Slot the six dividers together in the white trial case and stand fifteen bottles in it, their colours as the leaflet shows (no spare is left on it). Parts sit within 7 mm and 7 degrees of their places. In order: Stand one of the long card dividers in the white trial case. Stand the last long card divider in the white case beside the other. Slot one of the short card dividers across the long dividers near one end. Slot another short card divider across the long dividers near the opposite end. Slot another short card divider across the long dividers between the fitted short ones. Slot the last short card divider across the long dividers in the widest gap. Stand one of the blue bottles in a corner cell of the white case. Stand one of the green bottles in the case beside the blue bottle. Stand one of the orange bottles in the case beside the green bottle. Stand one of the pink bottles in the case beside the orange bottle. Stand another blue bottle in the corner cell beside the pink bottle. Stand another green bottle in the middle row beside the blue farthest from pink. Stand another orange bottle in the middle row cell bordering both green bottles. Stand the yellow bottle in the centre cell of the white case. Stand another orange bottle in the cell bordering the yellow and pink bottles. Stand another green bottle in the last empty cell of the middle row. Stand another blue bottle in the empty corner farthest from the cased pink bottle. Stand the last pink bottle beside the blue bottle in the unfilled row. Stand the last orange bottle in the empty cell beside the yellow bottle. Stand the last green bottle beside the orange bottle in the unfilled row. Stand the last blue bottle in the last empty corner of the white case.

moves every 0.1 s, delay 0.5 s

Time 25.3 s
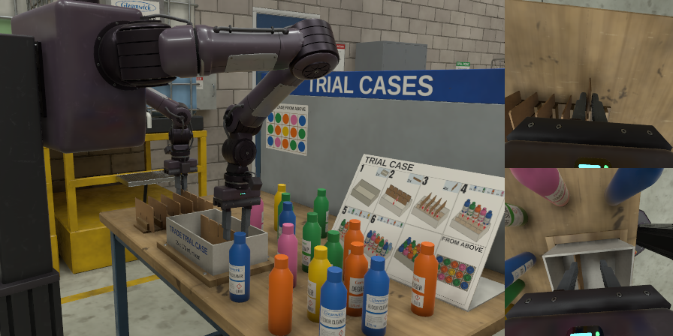C510 R489592518496600497418495444042e526480469 L436597643500600500582500557003e382487609

L500457493502502501500
L500452486503504502500e491475499
L502456474503505502500
L504466463502505502500
L505477455502505503500
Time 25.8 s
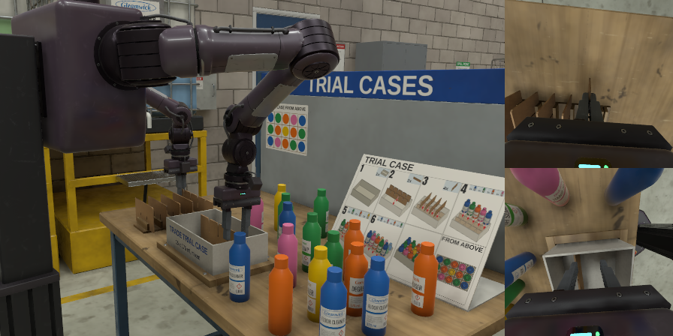C510 R489592518496600497418495444042e526480469 L436595644500600500582500557002e381486609

L506483450503505502500
L506487448503504502500
L505488448502504502500e511492499
L505491449502505501500e516490498
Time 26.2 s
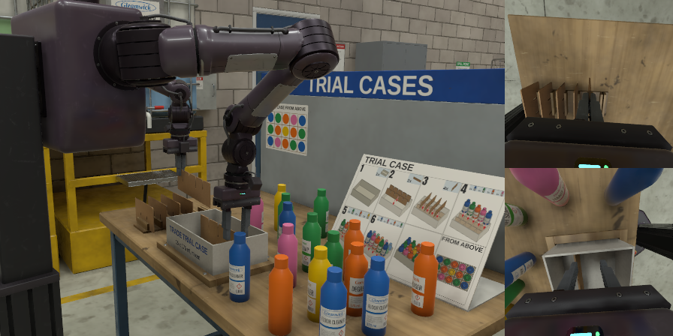C510 R489592518496600497418495444042e526480469 L436576637499600504585499552002e374476609

L507496450502505501500e524486497
L509507455502503501500e532492497
L513515459501502501500e537501497
L517515457e541505495
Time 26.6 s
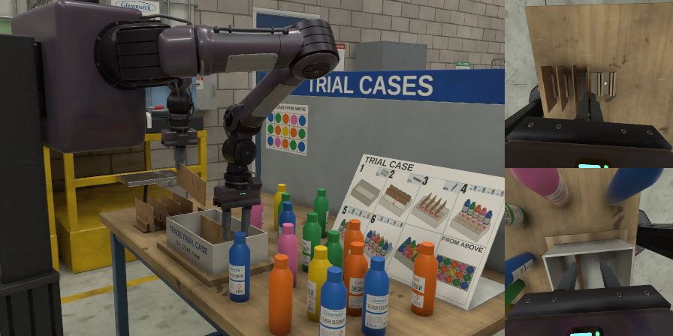C510 R489592518496600497418495444042e526480469 L439567616496600509589500546002e373472608

L520509453
L520507451
L519506451e546502483
L517506457e543495479
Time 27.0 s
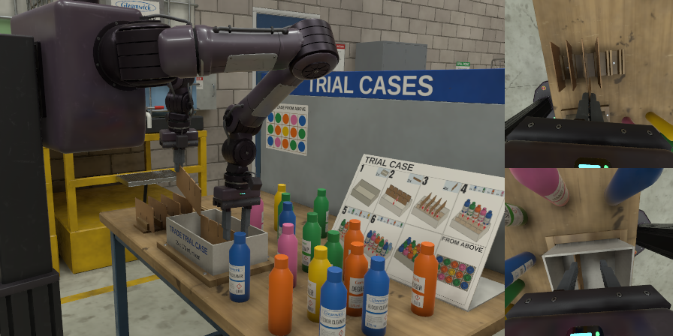C510 R489592518496600497418495443042e526480469 L442566595495599513592499540002e383467607

L515505464e534496481
L510503474
L506502483
L503501492
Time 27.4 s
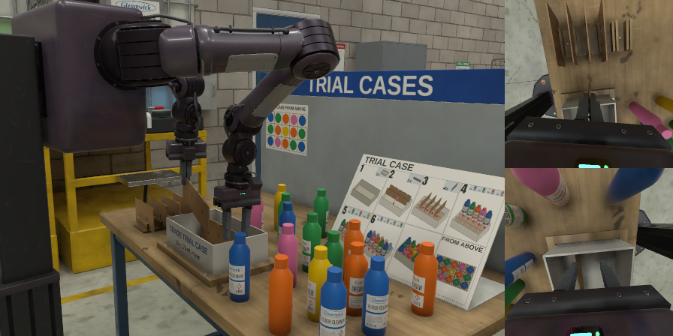C510 R489592518496600497418495443042e526480469 L451572575494599513592500539002e402470604

hold
L499499500
hold
hold
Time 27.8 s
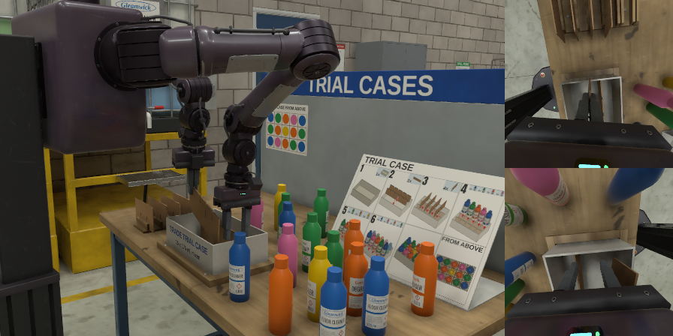C510 R489592518496600498418495443042e526481469 L457574559494599513592500539002e417469596

hold
L499500500
L498500501
hold
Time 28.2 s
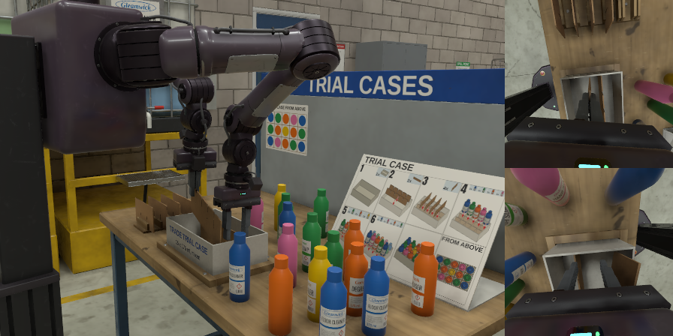C510 R489592518496600498418495443042e526481469 L458574557494599513592500539002e419469595

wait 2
L500503497
L501507495498500499500
L500510499494500497500
L498512503491500496500
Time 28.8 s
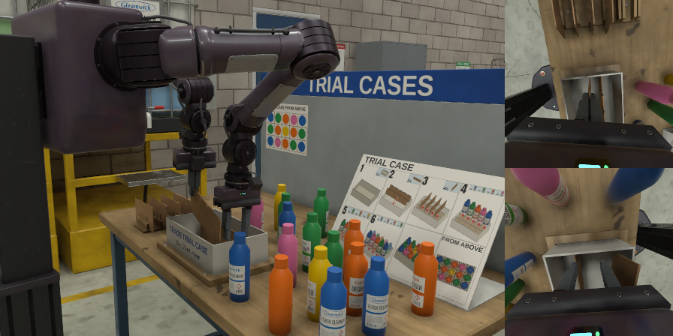C510 R489592518496600498418495443042e526481469 L458574558494599513592500539002e418469595

L497518504492500496500
L497526502494500498500
L499532500497500499500
L499533499
L498528499500498499500e507516497
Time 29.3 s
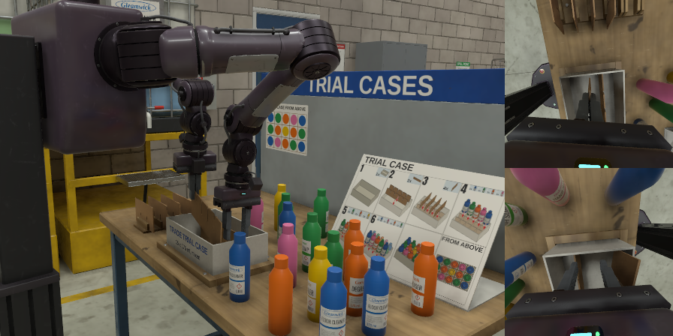C510 R489592518496600498418495443042e526481469 L459577557496600509592500539002e417472596

L497521499501496500500
L494511497500491500500
L491503495500487500500
L491500496500489500500
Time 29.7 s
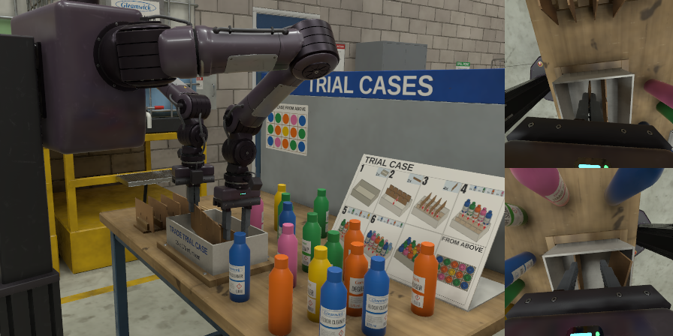C510 R489592518496600497418495443042e526481469 L458589558500600499592501539002e412480600

L494500497500493500500
L497500498500496501500
hold
L499500499
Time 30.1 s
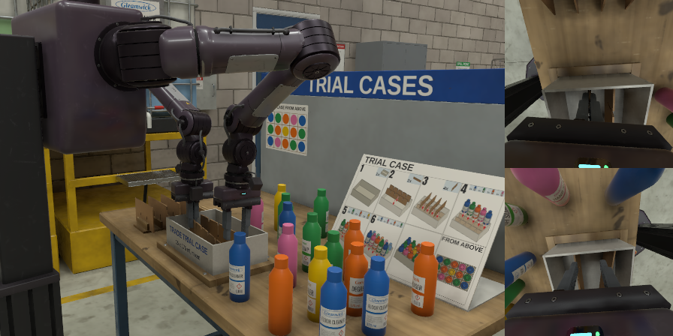C510 R489592518496600498418495443042e526481469 L457598557500600500589500546002e414485600

L499500499500500500500
hold
R499502498500500499500
R499503498501500498500
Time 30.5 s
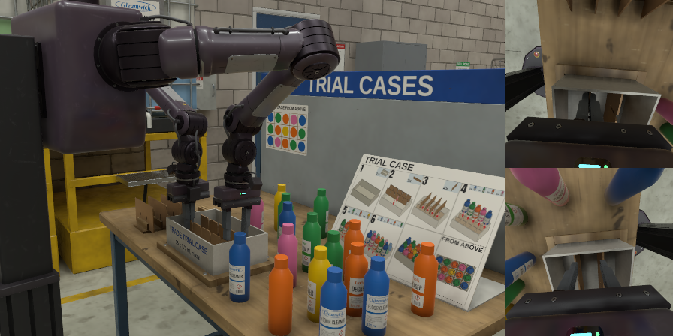C510 R489592518496600498418495443042e526481469 L455598556500600500582500557002e412487600

R498504498502500497500
L499500499500500500516
hold
R499503498500500500500
hold
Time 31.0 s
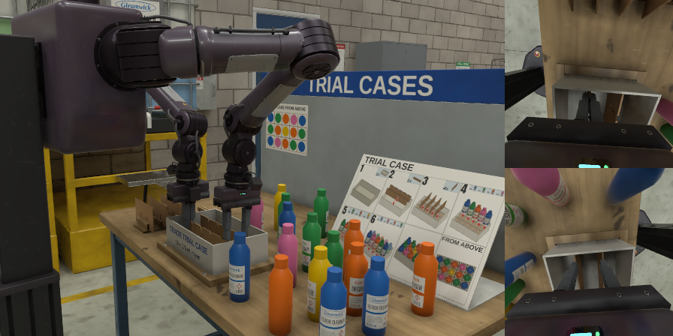C510 R489592518497600498418496443042e526481469 L455598556500600500582500557002e412487600

hold
hold
L499497500
L499486500
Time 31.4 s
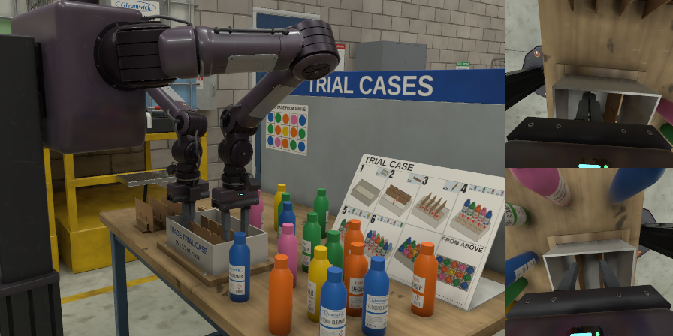C510 R489592518500600500418500443041e526481469 L455598556500600500582500557002e412487600

L500472500
L500461503
L498455508500500500508e484471506
L494461521e475472508
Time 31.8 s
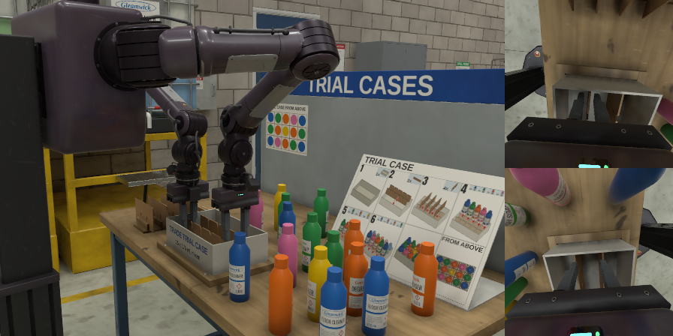C510 R489592518500600500418500443042e526481469 L454598556500600500582500557018e412487600

L491471534
L490484543
L489494548
L488499549
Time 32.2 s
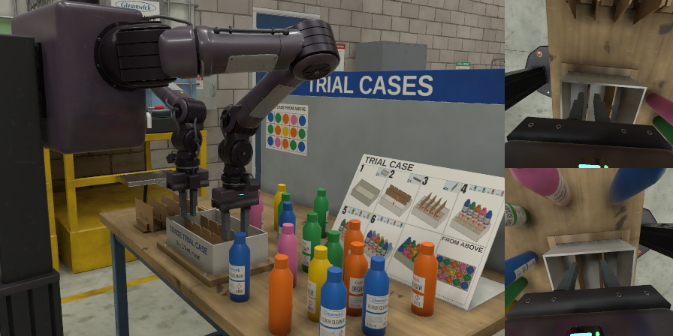C510 R489592518500600500418500443042e526481469 L454587557500600500582500557018e409481602

L489500549e473498504
L489500548e478497502
L489500548e482498501
L488501548
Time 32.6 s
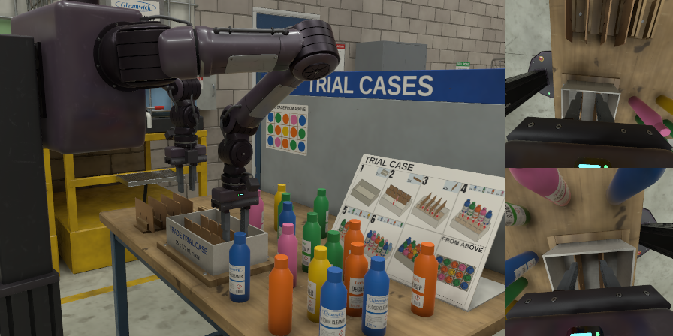C510 R489592518500600500418500443042e526481469 L451574571500600500582500557026e395472606

L489504546
L491517537e494518503
L494529525e503522503
L497528512
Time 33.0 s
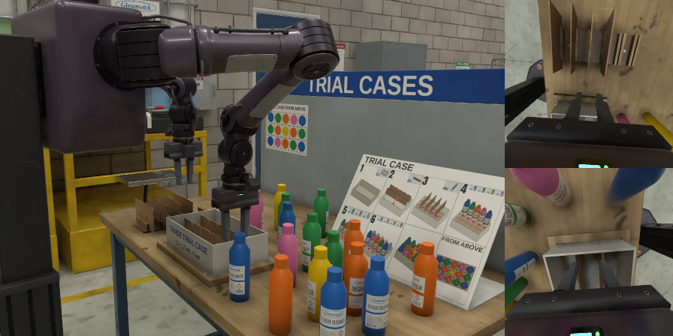C510 R489592518500600500418500443042e526481469 L446574593500600500582500557026e382471608

L500518502
L500508498
L500502498
hold
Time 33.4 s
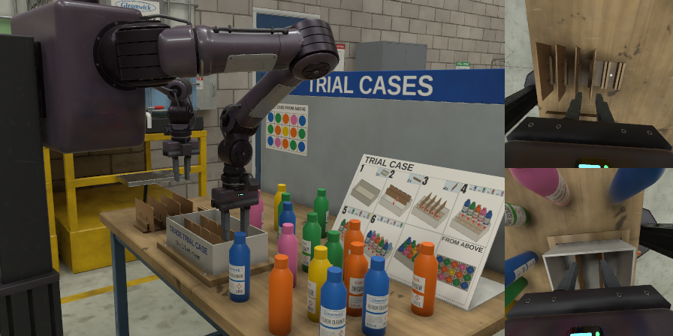C510 R489592518500600500418500443042e526481469 L441578613500600500582500557026e376474609

hold
hold
hold
L500499498
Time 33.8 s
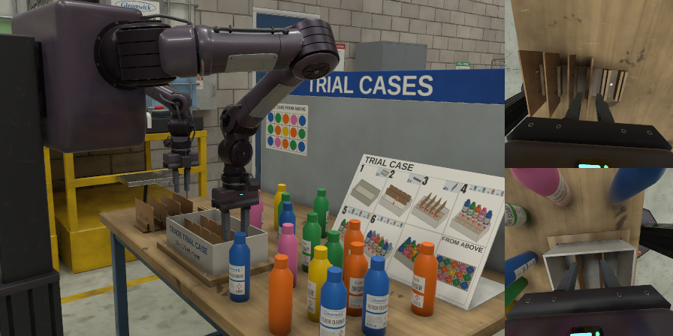C510 R489592518500600500418500443042e526481469 L441587616500600500582500557026e377479609

L501499498
hold
L500499498
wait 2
L500507499
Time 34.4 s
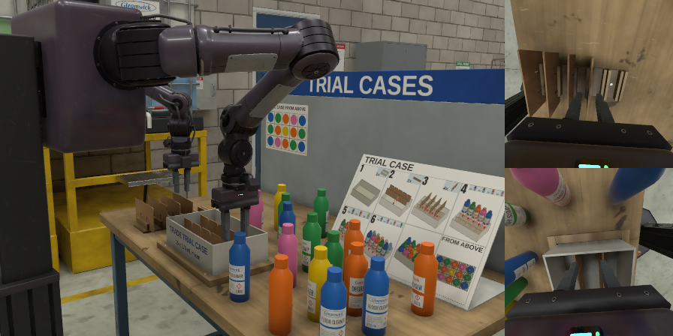C510 R489592518500600500418500443042e526481469 L441587616500600500582500557026e377479609

L500514500
L499517500
L500518499
L500515499
L500510499
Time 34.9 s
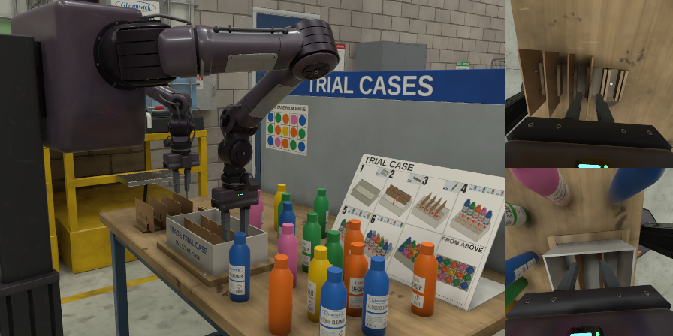C510 R489592518500600500418500443042e526481469 L441588616500600500582500557026e378479609

L500505499
hold
hold
L499499499500500500474
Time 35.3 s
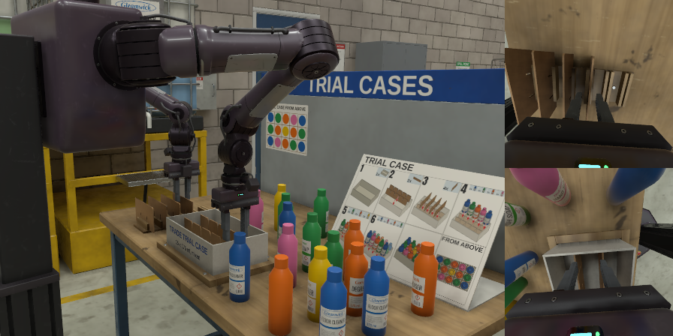C510 R489592518500600500418500443042e526481469 L441595616500600500582500557026e380482609

hold
L500499499
hold
hold
hold
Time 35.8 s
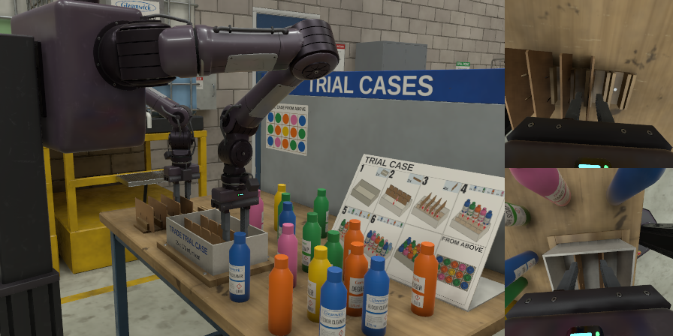C510 R489592518500600500418500443042e526481469 L441597616500600500582500557026e381484609

L500497499
L500485499
L500472498500502500500
L501461496500509500500
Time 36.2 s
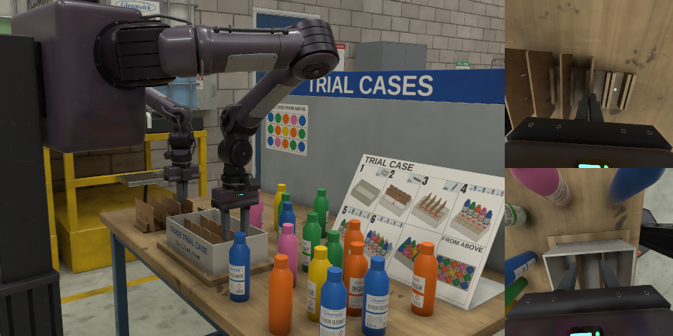C510 R489592518500600500418500443042e526481469 L441597616500600500582500557002e381484609

L502456493500515500500
L504459487500517501500
L506465481500517501500
L509471475500517500500
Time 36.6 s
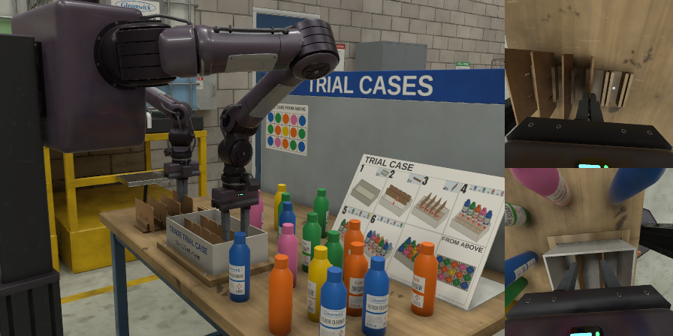C510 R489592518500600500418500443042e526481469 L441593616500600500583500556002e380483609

L511476468500518500500
L513481462500518501500e519487497
L516486457500517500500e524488496
L517490454500517500500
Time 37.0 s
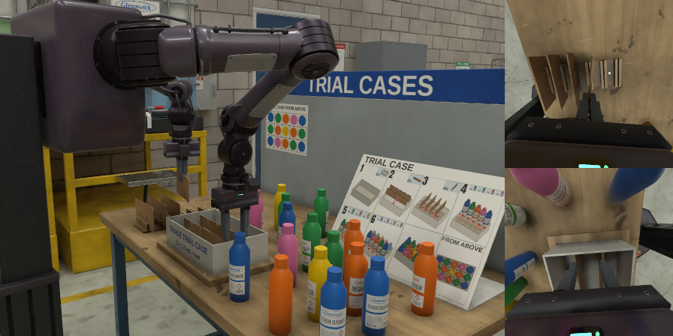C510 R489592518500600500418500443042e526481469 L442575612500600500593500537002e375475609

L517491452500518500500
L516491451499518500500
L516491451499517500500
L517493453500517500500e537493488
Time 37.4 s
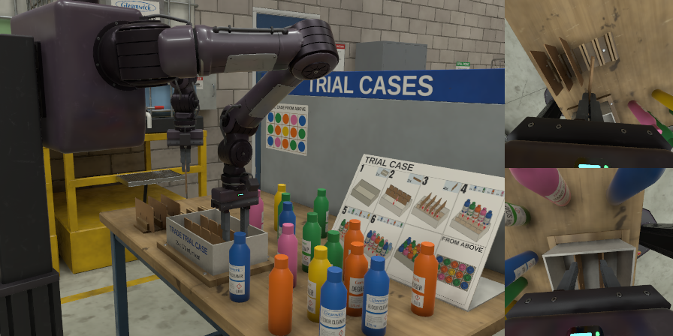C510 R489592518500600500418500443042e526481469 L448565597500600500599500510002e379469608

L516496455500518500500e537493486
L513503462499518500500e532500487
L510513470499517500500e527505489
L507523482500515499500
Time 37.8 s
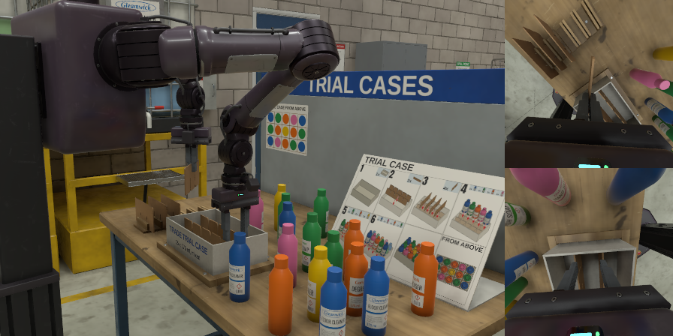C510 R489592518500600500418500443042e526481469 L455561577500600500598500483002e391466605

L503529491500513499500
L500524496500509500500
L499516499
L499507499
